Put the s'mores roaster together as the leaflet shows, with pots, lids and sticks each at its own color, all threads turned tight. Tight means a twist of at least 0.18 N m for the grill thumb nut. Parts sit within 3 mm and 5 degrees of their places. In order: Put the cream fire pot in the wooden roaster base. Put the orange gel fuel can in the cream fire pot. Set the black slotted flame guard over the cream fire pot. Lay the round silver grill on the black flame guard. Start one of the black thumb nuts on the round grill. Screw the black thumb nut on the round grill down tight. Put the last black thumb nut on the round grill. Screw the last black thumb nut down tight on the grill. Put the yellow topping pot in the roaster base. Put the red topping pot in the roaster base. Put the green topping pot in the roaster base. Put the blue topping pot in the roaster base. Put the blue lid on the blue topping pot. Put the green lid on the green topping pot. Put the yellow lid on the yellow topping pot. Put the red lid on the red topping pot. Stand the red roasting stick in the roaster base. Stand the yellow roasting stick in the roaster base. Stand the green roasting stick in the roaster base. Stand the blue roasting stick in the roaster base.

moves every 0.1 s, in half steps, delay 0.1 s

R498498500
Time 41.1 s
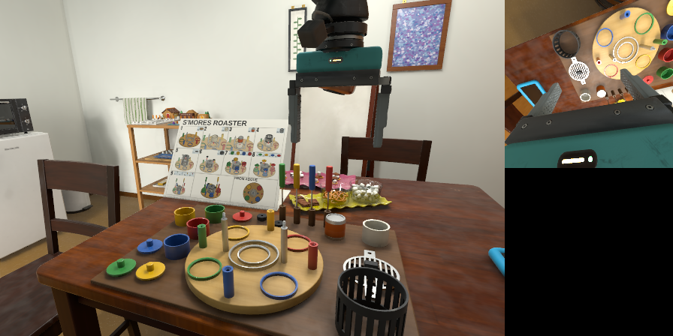C515 R536519355500600500410500543110

R505506507500504500500
R516518520500510500488
R535538539500532500500
R555558561500558500489
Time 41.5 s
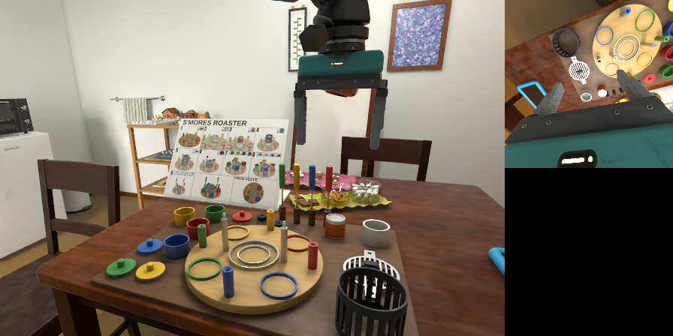C515 R539521358500600500412500548098

R569572577500586500500
R577580583500606500491
R577580583500620498500
R573578583500626498494
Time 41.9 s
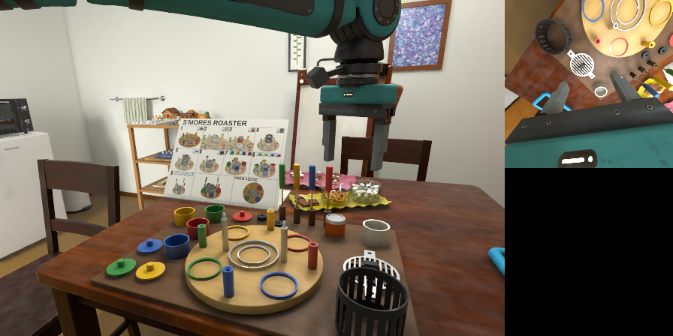C515 R551534371499600500448500586078

R573576581500628498500
R573576581500628498500
R573580581500628498500
R573586581500626498500
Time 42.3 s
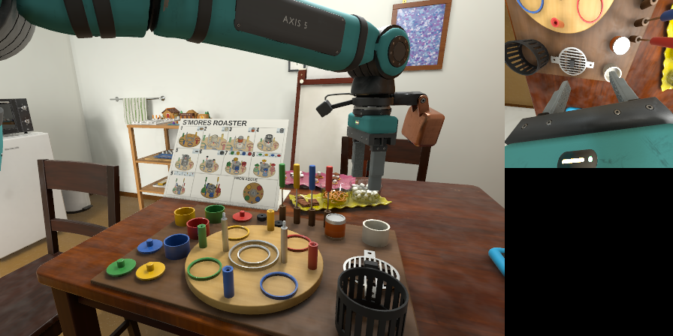C515 R563547384500600500517500599072

R569594577500618498500
R564602570500608500500
R549598555502582500500
R531584535502552500500
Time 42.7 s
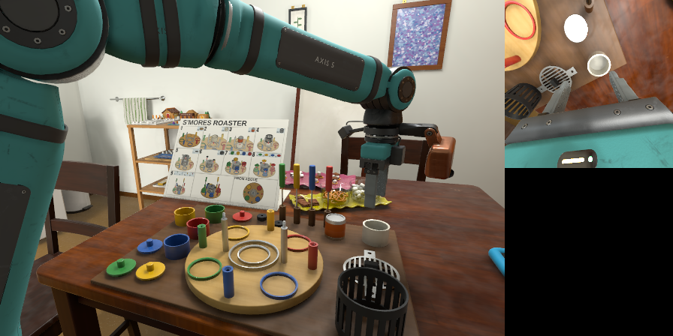C515 R574563395499600500571501571072

R514556517
R503528506
R500510502500502498500
hold
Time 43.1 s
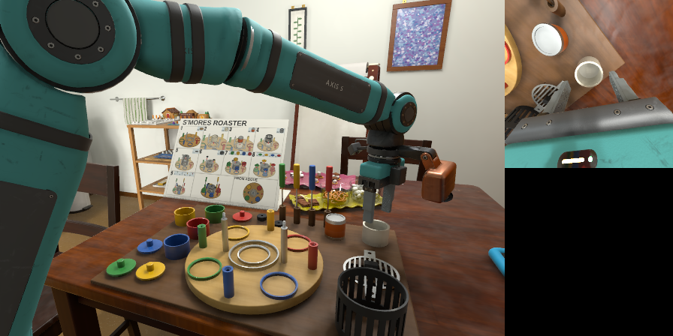C515 R576570398499600500578500563072

hold
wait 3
R496494500
R496492498
hold
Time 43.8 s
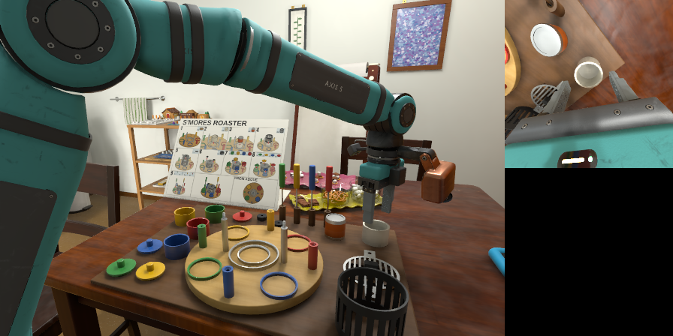C515 R576570398500600500578500563072

hold
hold
R498498500500502500500
R498502500500514500500
R500512500500526500500
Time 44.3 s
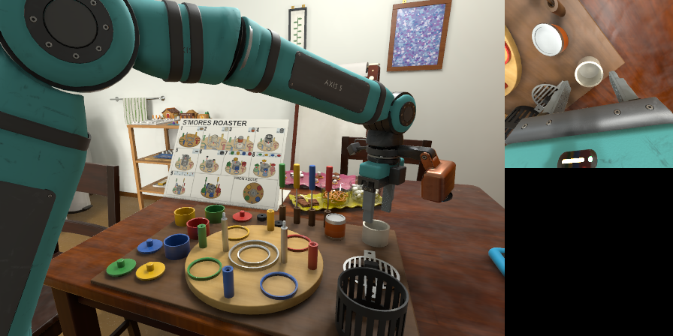C515 R576570398500600500578500562072

R498532500500534500500
R498552500500534500500
R498558500
R498552500500512500500
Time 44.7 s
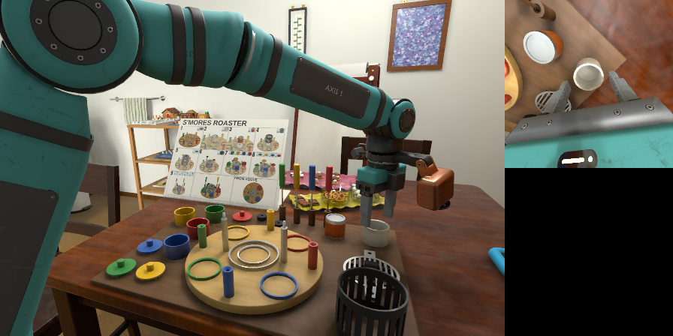C515 R576574398500600500587500550072

R498534500
hold
hold
hold
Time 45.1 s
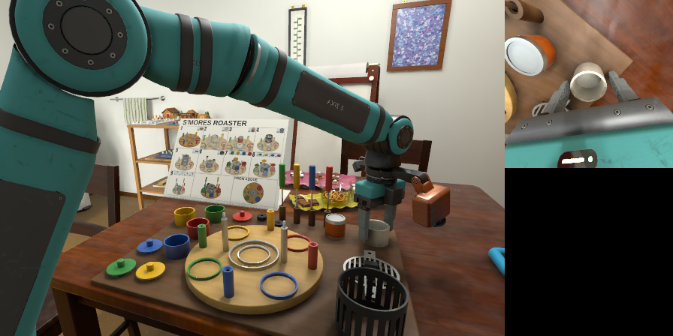C515 R576582398500600500589500545072

R498498500500500500480
hold
hold
hold
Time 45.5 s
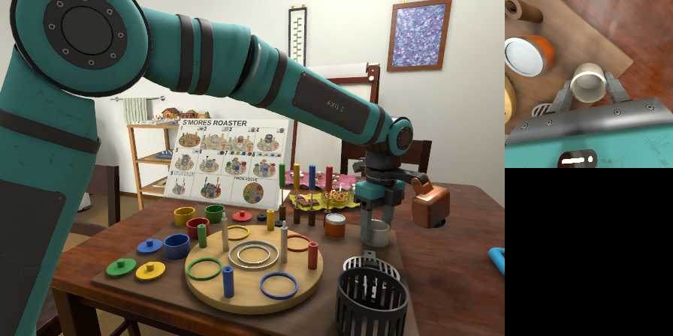C515 R576582398500600500589500545056

R498494498
R496476498500500500494
R490452497
R467422491
R441404482
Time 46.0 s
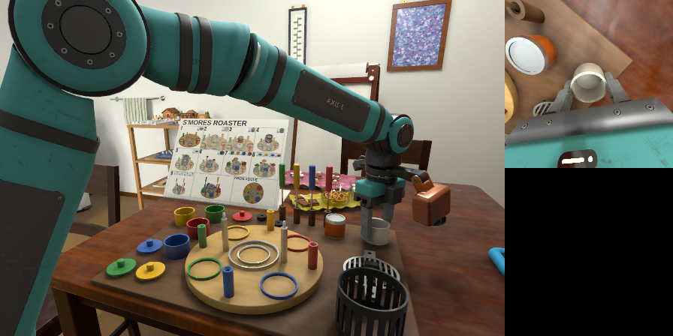C515 R576579398500600500589500545056

R412400474
R391408468
R379420465
R371430464
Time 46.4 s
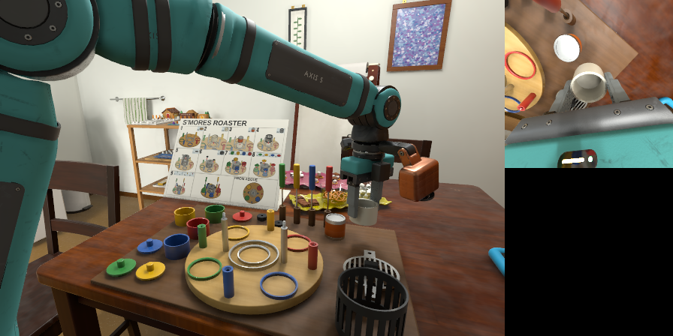C515 R564565395500600500589500545056

R367438462
R365444461
R363452461
R361460459
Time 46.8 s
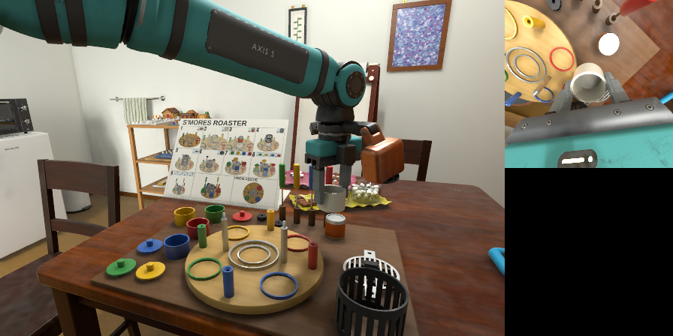C515 R544555389500600500589500545056

R359478459
R359498459
R369532462
R385564467
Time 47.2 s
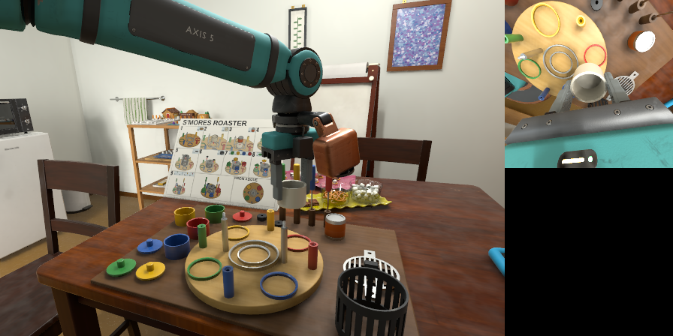C515 R521551383500600500589500545056

R414596476
R443612485
R471606491
R486584495
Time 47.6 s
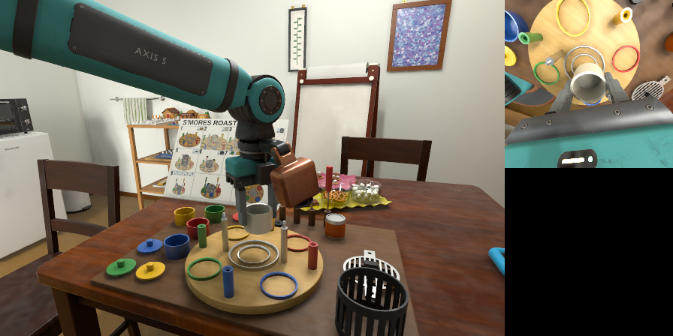C515 R506564378500600500589500545056

R494556497
R496536498
R498520498
hold
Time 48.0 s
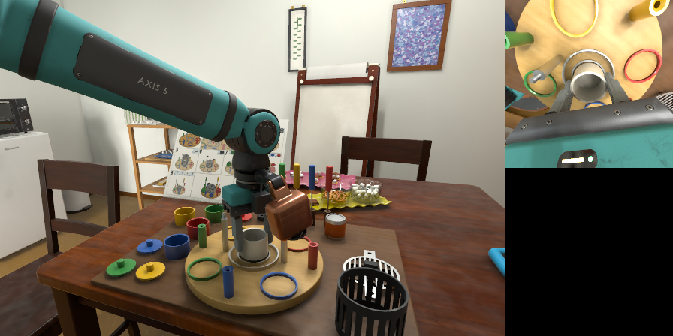C515 R504575378500600500589500545056

hold
hold
R498500500498500500511
hold
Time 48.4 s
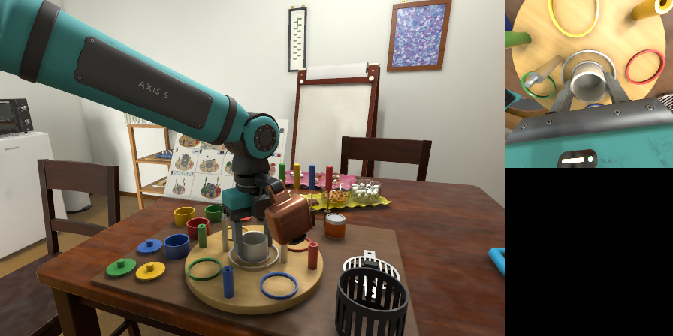C515 R504577378500600500589500545062

hold
hold
R498486498
R498468498
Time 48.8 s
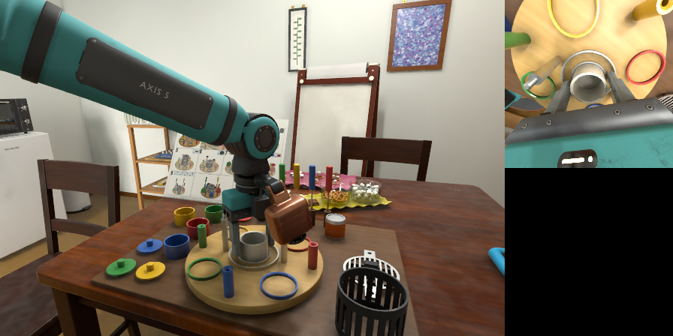C515 R504577378500600499589500545067

R504446500502502500500
R512432505502504500500
R533432517500510500500
R563442536500520500500
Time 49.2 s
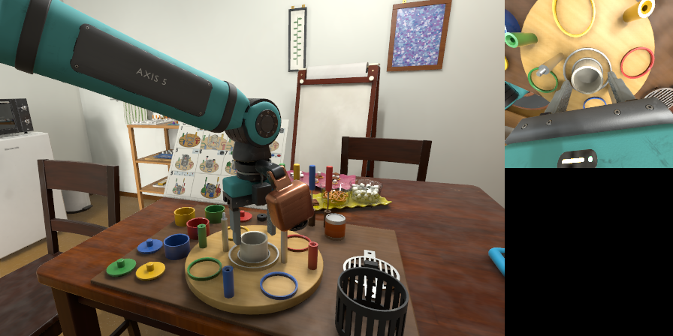C515 R505569378500600500590500544067

R590460551500532500495
R607478560500540500500
R611488561500544500500
R611492561500546500500
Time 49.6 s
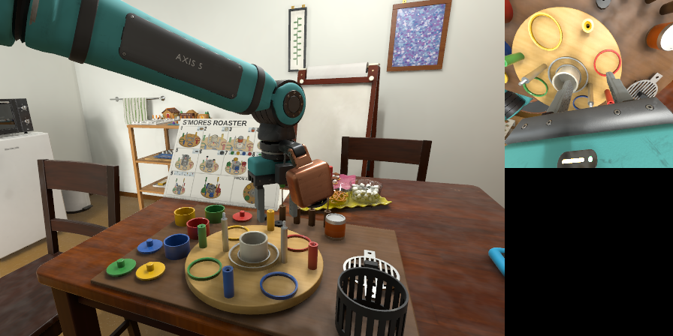C515 R519563386500600500596500528062

R611494561500548500500
R613496563500548498500
R613502563500544498500
R613510563500540498500
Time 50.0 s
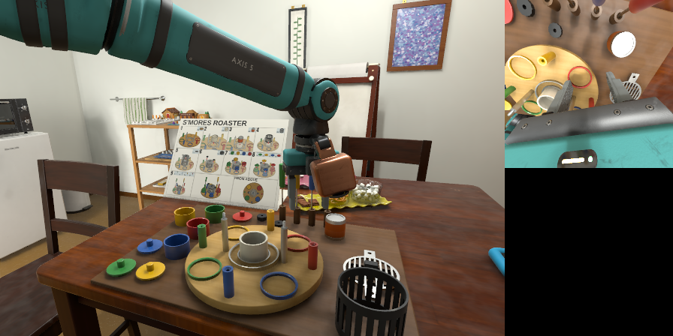C515 R540562397500600499600500499062

R595522553500532500500
R569532539502522500500
R538530522
R515518509
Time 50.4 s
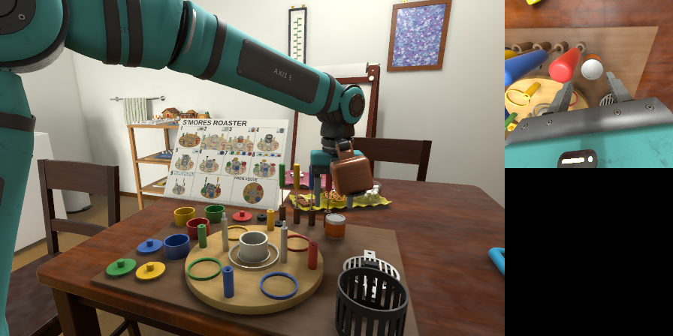C515 R553567404499600500599501484062

hold
R500500500
hold
hold
R498512498
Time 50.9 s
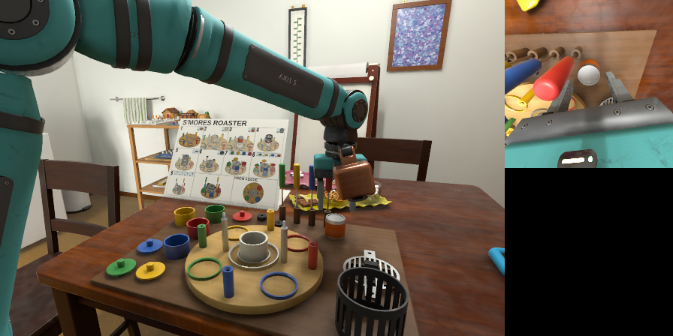C515 R554568405500600500599501484062

R498526498
R498540500
R498542500
R498532500498500498500
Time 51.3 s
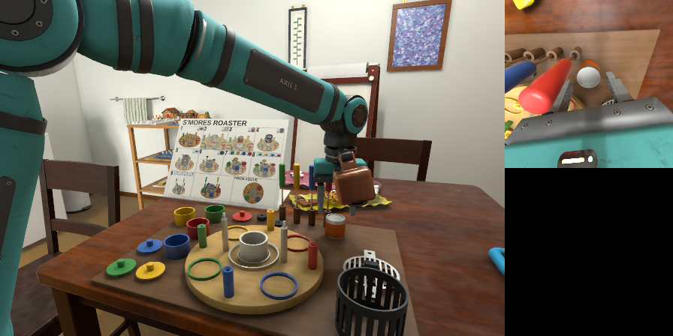C515 R554572405499600500599501484062

R498516498498500498480
R498504500
hold
hold
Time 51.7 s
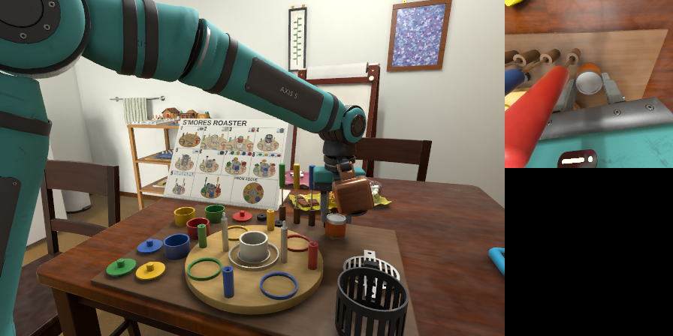C515 R554576405500600499599499484046

R496494500
R494480497502498500494
R487460493502494500500
R462440478500480500500
R431430463500462500500
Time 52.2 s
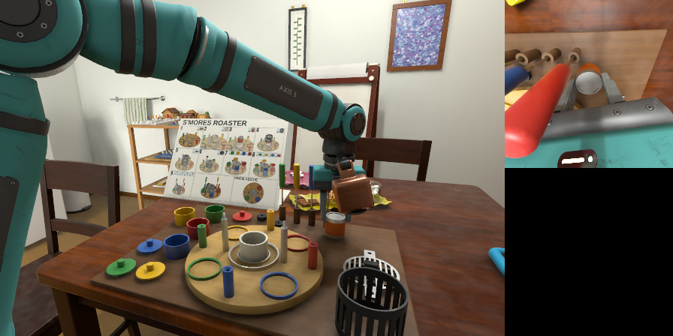C515 R553573404500600500599500486046

R403434447500442500500
R387442437500430500500
R380450435500420500500
R376456432500416500500
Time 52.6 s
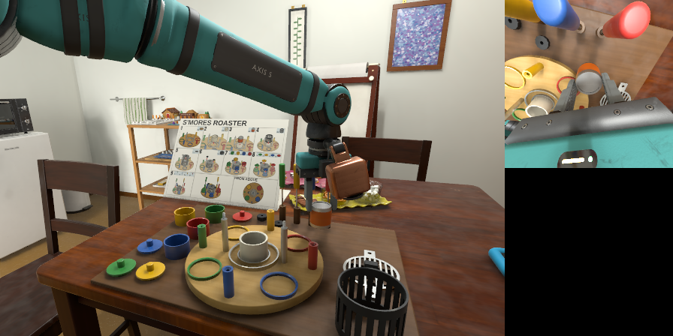C515 R539563396501600500599499517046

R374458432500414500500
R374462430500418500500
R378470432498426500500
R385482437498438500500
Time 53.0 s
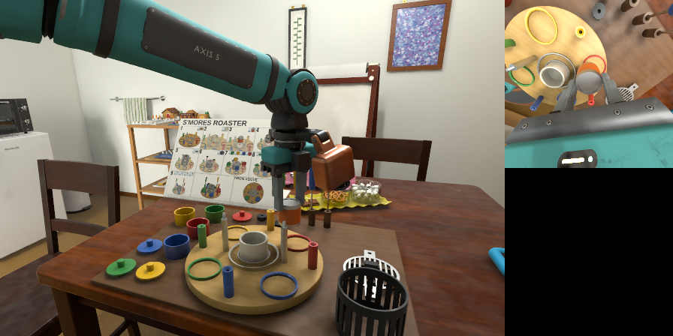C515 R519557386501600500580499560046

R412500452498458502500
R439516468500476502500
R469518483
R487512493500496500500
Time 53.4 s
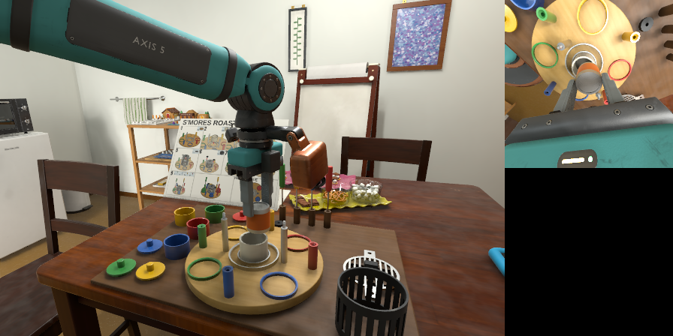C515 R506557379500600500565500576046

hold
hold
hold
R498506498
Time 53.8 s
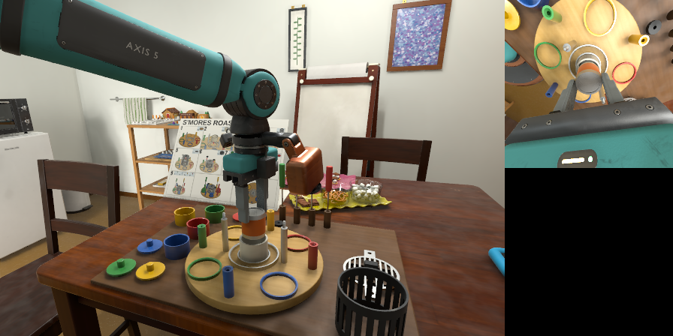C515 R505559378500600500563500577046

R496514498
R496524498
R498530500
R498538500
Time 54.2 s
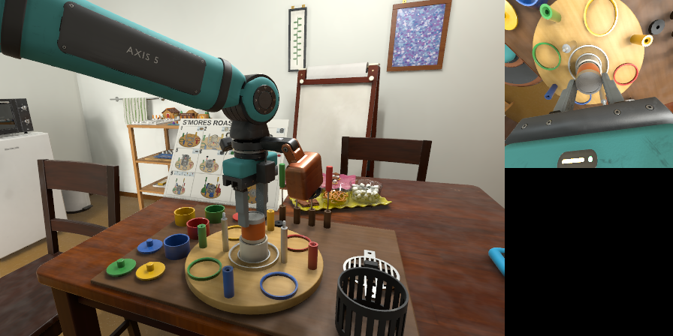C515 R504561378500600500563500577046

R498544500
R498540498
R498530498
R498516498
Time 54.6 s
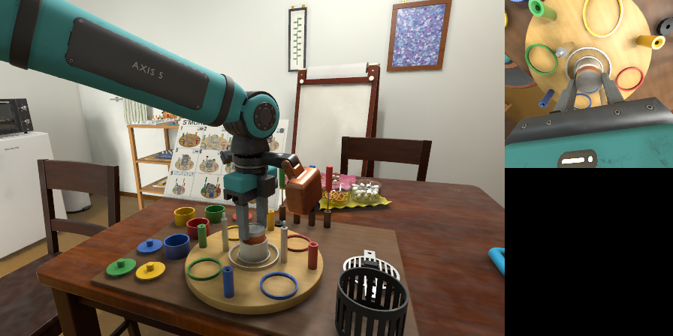C515 R504568378500600500563500577046

hold
R498500500
hold
hold
R498500500500500500512
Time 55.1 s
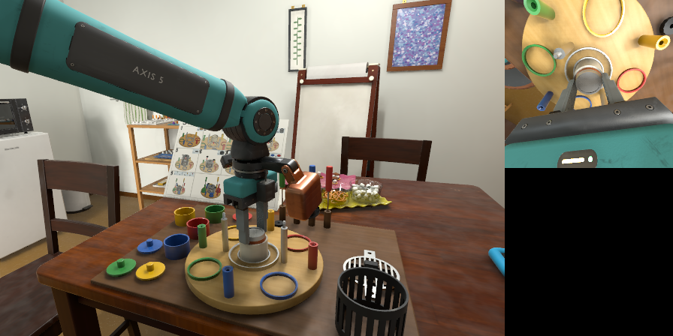C515 R504570378500600500563500577046

hold
hold
hold
R498488498
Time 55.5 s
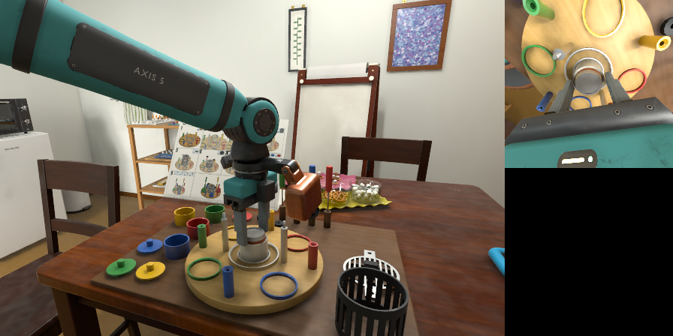C515 R504570378500600500563500577058

R500470498
R507450491500498500508
R520434478500496500500
R540434458500492500515
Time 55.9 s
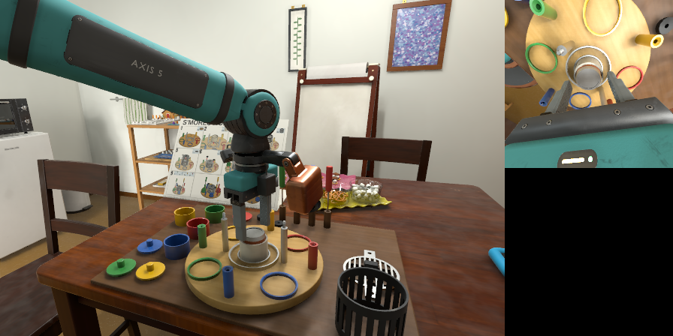C515 R505564377500600500563500578066

R562444435500488500500
R580460419500484500515
R589474408500480500500
R593484404500480500514
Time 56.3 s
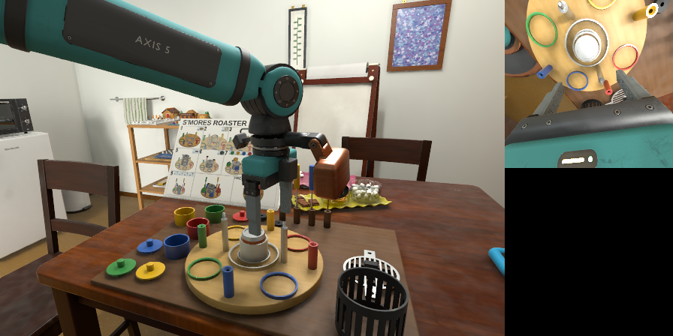C515 R515557367500600500558500582096

R593492402500478500500
R595496402500480500500
R595500402498480498500
R593504404498482498500
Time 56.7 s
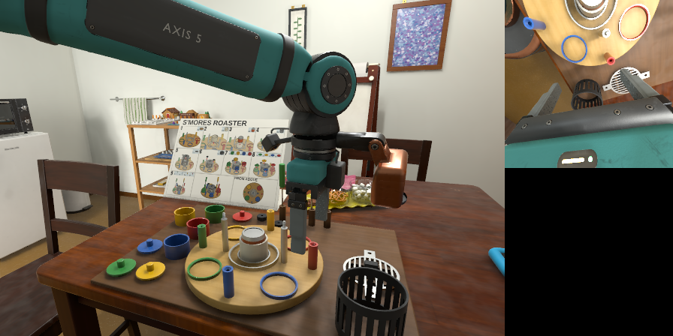C515 R530556352499600501548500588110

R589514408498482498500
R573524422
R551534447498492500500
R529532469
